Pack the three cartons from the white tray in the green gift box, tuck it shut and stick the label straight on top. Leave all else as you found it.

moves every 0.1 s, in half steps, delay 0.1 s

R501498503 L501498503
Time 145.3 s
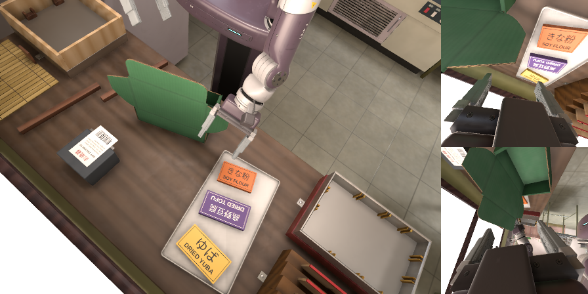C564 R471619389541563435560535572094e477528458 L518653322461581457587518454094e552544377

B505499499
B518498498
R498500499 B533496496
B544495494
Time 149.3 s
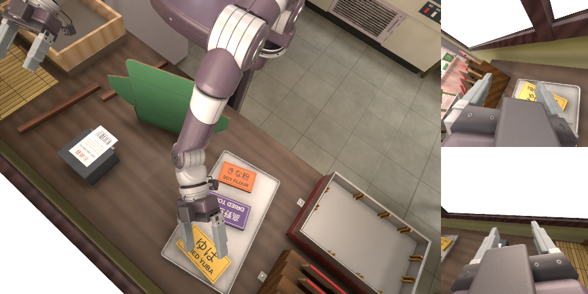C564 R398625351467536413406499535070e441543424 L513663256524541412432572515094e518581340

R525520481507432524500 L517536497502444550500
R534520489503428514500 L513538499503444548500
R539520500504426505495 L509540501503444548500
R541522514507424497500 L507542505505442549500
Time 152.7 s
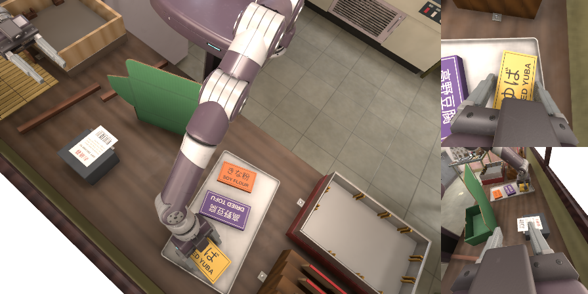C564 R413637356573548451445500417056e415565414 L517697257542582462432501427081e516606328

L502498501500500500497
hold
L502498501500500500497
hold
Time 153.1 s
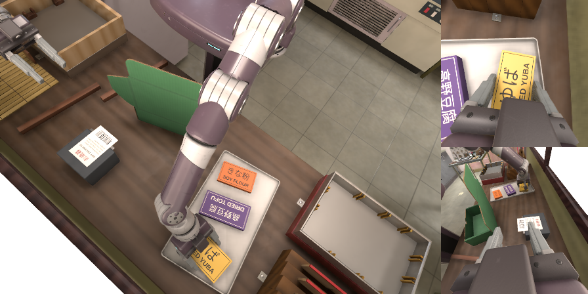C564 R413637356573548451445500417056e415565414 L517697257543582462432501427076e516607328

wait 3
L502474504
L505450506498504499500
L520440516494520498500
L537446530491536496500
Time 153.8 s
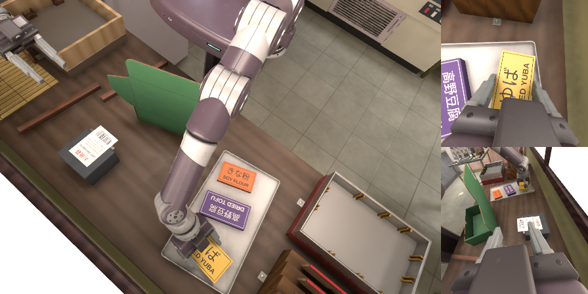C564 R413637356573548451445500417056e415565414 L517692257542582461431501427076e516601329

L545454540489544495500
L547462544490548493500
Re499502497 L547468544492550494500e559454555
R502498501 L546470543492550494500
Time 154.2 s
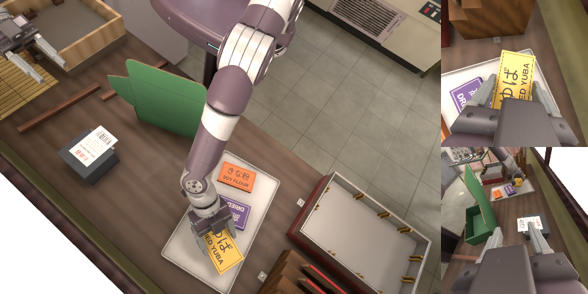C564 R413637356573547451445500417056e415565414 L525682264530577444412499452076e524582336

L545472548491550496500
L542474548492548497500
L538480548493546495500e561494571
Re500502500 L534482543495542497500e550492554
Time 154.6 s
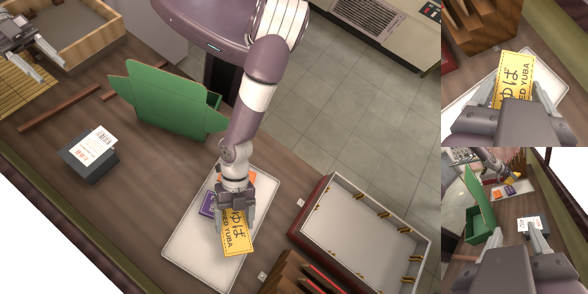C564 R413637356573547451445500417056e415565414 L534677274508572432401499486076e539578352

Re500498500 L531486543497542498500e546482532
Re498500499 L532488546497544498500e546470507
Re500504500 L530492552498548499500e551464486
L525492556499550502500
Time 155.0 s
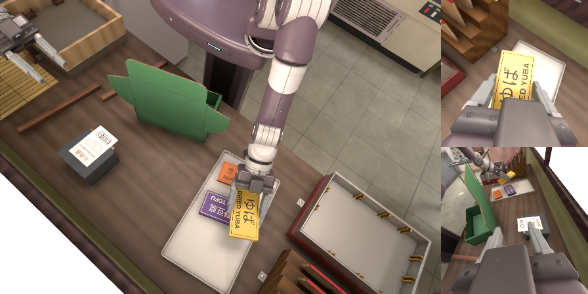C564 R413637356573547451445500417056e415566414 L541674283488570430402501518076e549574360

L523492559500552500500
L521492561500552500500
L519492564501554498500
L515492566501554498500
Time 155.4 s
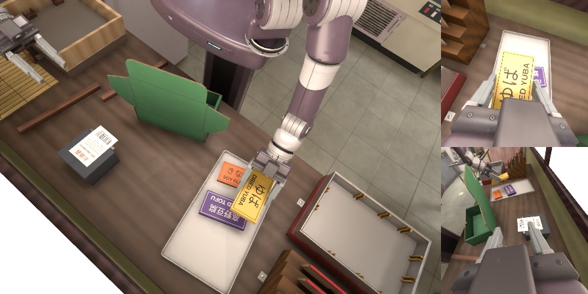C564 R413637356573548451445500417056e415566414 L545672294466570437412500548076e561568358

L515494566502552497500
L513494569503552495500
L510494570503552495500
L508496573502554494500
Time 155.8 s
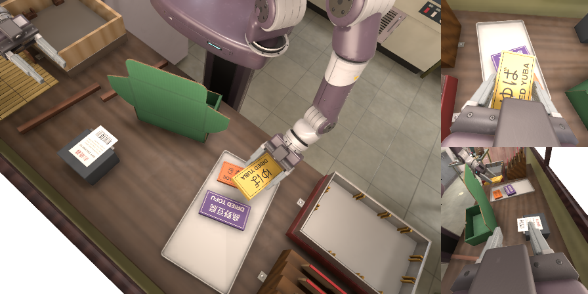C564 R413637356573548451445500417056e415566414 L548671308446572455436500577076e570565357

L508496573502554494500
L507496575503552492500
L506498579503552492500
L506498584501552491500
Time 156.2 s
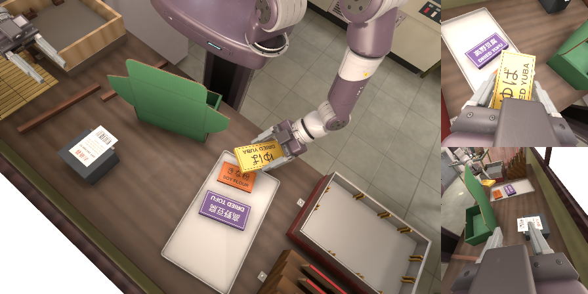C564 R413637356573548451445500417056e415566414 L550670323437575479469500595076e575562358

L505500588501552491500
L505500588500552490500e489488517
L504500583500550490500
L504498568501540491500
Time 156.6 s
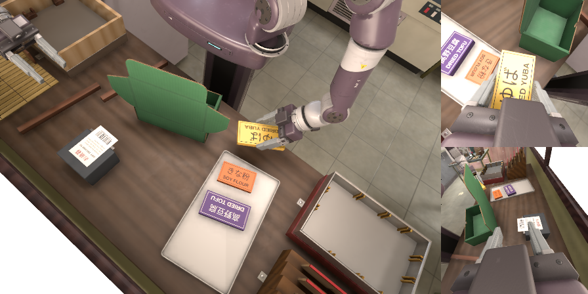C564 R413637356573548451445500417056e415566414 L551670344440579506510500600076e575559360

L503498546501528496500
L503500521499516497500
hold
hold
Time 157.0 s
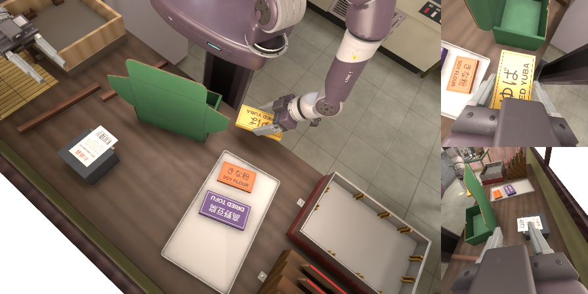C564 R413637356573548451445500417056e415566414 L552670354446582518530499595076e573557362

hold
L477498509
L453498516
L427498522
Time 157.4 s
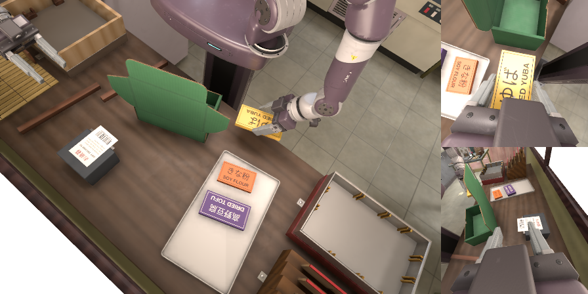C564 R413637356573548451445500417056e415566414 L552671354446582518531499595076e572557362

L411496527
Re500502500 L402496530e441490501
Re500504500 L401496532e440490493
Re500504500 L400496533501498503500e435494489
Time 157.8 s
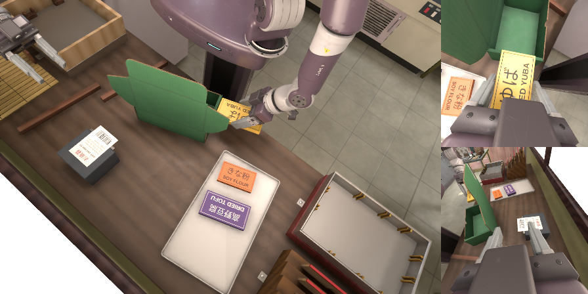C564 R413637356573548451445500417056e415566414 L533670360447583519531499595076e560555363

Re500504500 L403496533e428496495
Re492496497 L401496532e422498507
L401498532498500503500e420500518
L401502532e419508520
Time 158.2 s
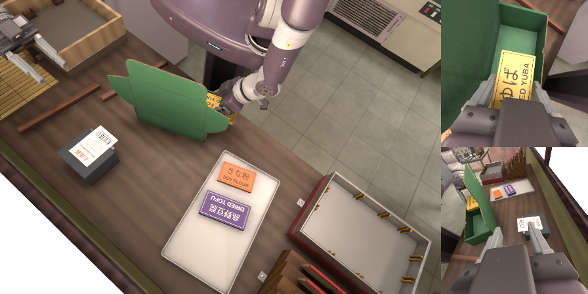C564 R413637356573548451445500417056e415567414 L512670366447583519531498595076e545554362

L409514530e421518516
Re497498498 L431544523501500503500
L454572514
L477586506
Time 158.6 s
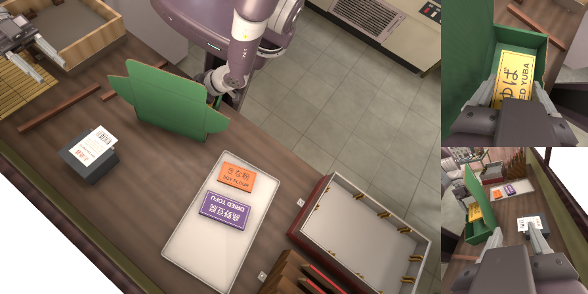C564 R413637357573548451445500417056e415566414 L494675372447583518531499595076e528558365

L494584501
L502566501
L503546502
L503526502
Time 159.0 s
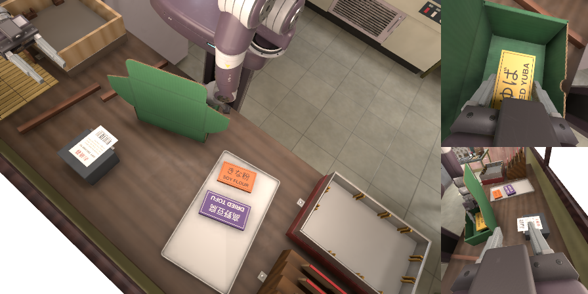C564 R413637356573548451445500417056e415566414 L490691373446582519531498595076e522575361

L503512499499498502512
L503504499
hold
hold
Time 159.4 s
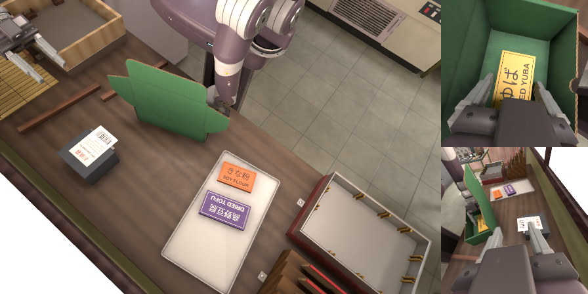C564 R413637356573548451445500417056e415566414 L491696373445582518530499595088e521580360

hold
L502472501
L502444501
L504418501
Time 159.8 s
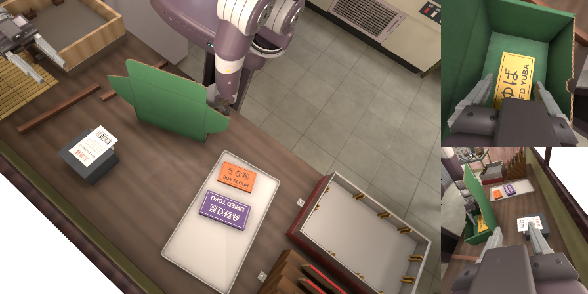C564 R413637356573548451445500417056e415566414 L491692372445582518530499595088e522577360

L510402500
L536406490
L563426482
L589456473501502498500
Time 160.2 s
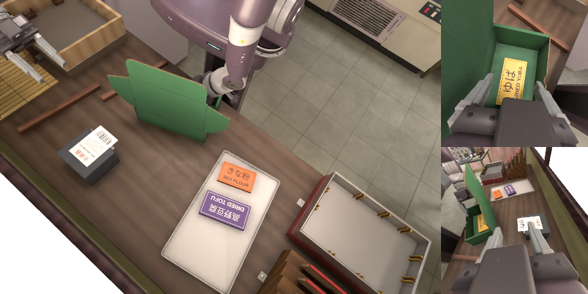C564 R413637357573547451445500417056e415566414 L494676372445582518530500595088e528559364

L604484469
L608498470e592498464
Re500502500 L611502469e597502467
L609502465
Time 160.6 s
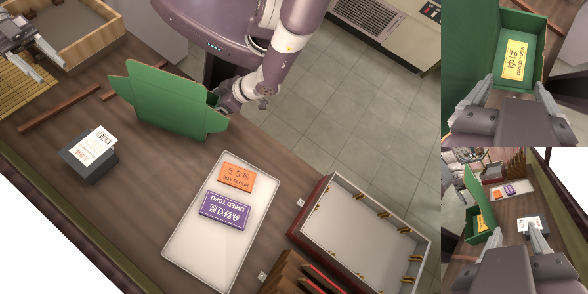C564 R413637356573547451445500417056e415566414 L516670365445582518531499595088e546553358

L606504458
L594508443499502497500
L577512427
L548516412
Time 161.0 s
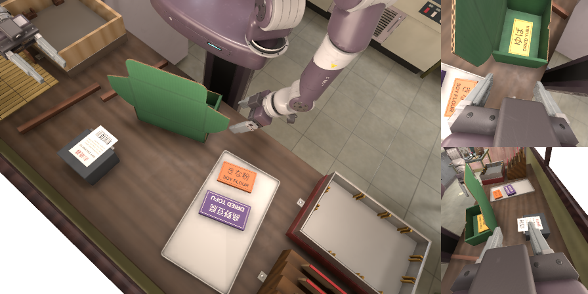C564 R413637356573548451445500417056e415566414 L536671354445582519532500595088e565554352

L521518398
L497520394
L480520394
L473520394
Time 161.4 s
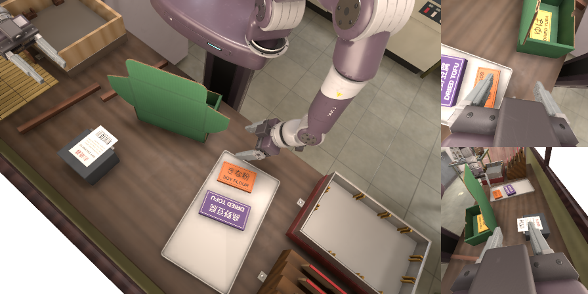C564 R413637356573548451445500417056e415566414 L539675333446582520532499595088e567560342

L472520396
L471520398497500501500
L471520398
L471520398499500502500
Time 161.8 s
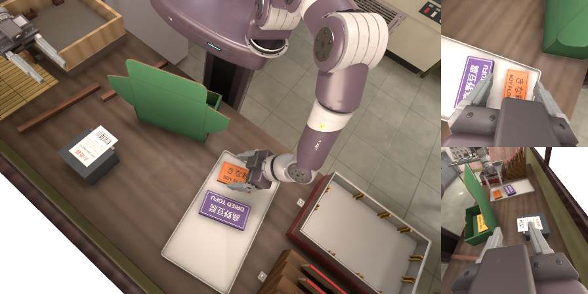C564 R413637356573548451445500417056e415566414 L533680311446582520533499594088e561569332

L471520398
L477516414
L481510439
L491504467
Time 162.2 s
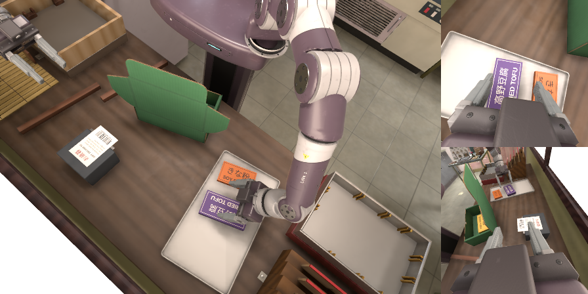C564 R413637356573548451445500417056e415566414 L528684292446582521533498594088e557582324

hold
hold
L499500502498500499500
L499500502
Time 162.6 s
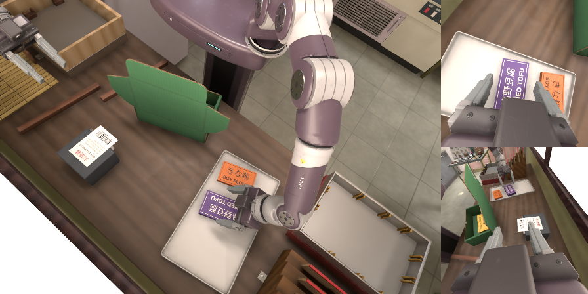C564 R413637356573548451445500417056e415566414 L527684289446582520533499594088e556584323

L501502503
L501516503499500502500
L501532503499500502503
L501540503499500502500
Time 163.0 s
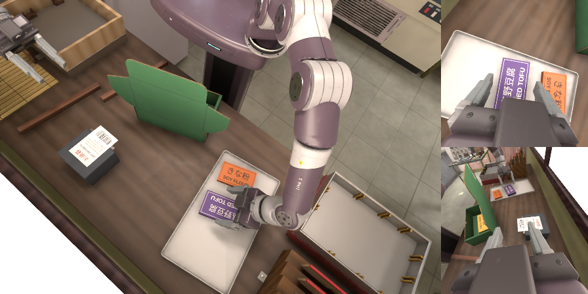C564 R413637356573548451445500417056e415566414 L527687289446582520533499594088e556586323

L502538501
L502534501
L501528503500498500500
L501516503
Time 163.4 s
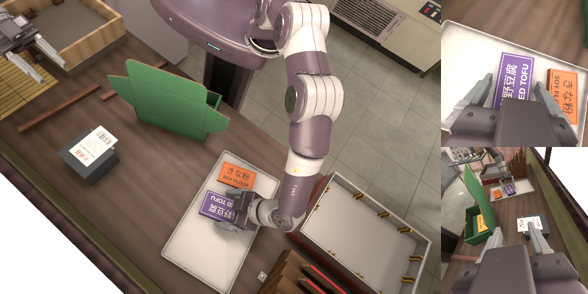C564 R413637356573548451445500417056e415566414 L527695289445581520533500594091e556593321

L501504503
hold
L501498503500500500497
L501498503500500500496
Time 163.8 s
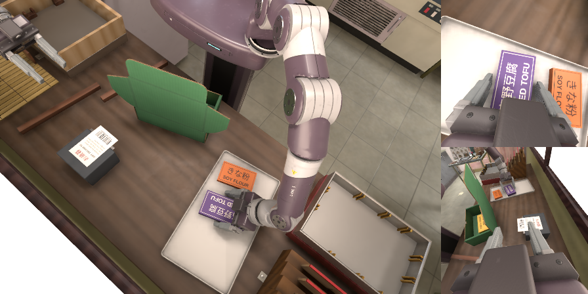C564 R413637356573548451445500417056e415566414 L527696289445581519532500595091e556595321

hold
L499498502500500500497
hold
L501498503499500502497
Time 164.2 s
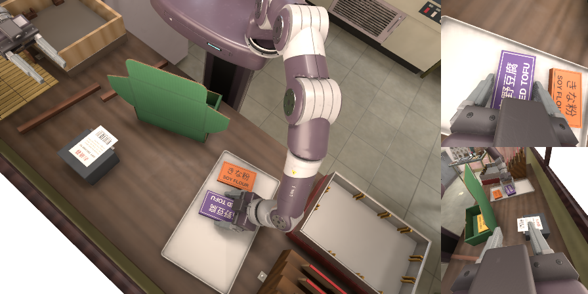C564 R413637356573548451445500417056e415566414 L527697289445581519532499595084e556595321

hold
L501498503500500500497
hold
L501498503500500500497
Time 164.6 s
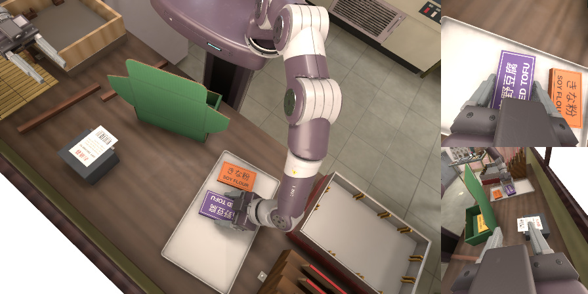C564 R413637356573548451445500417056e415566414 L527697289445581519533500595078e556595321

hold
L502498501500500500497
hold
hold
L499498502500500500496
L499498502500500500509
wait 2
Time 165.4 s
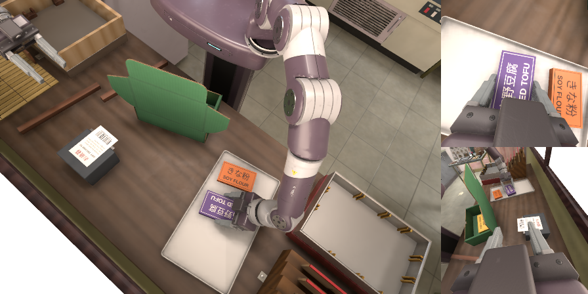C564 R413637356573548451445500417056e415566414 L527697289445581519533500595075e556595321

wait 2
L502474504
L506448509
L519434532
L534436557
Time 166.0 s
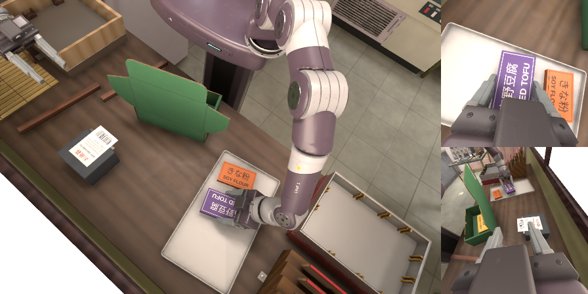C564 R413637356573548451445500417056e415566414 L528690290445581519532500595075e557590322

L545440577500500500500
L548448586
L543458593
L540466598
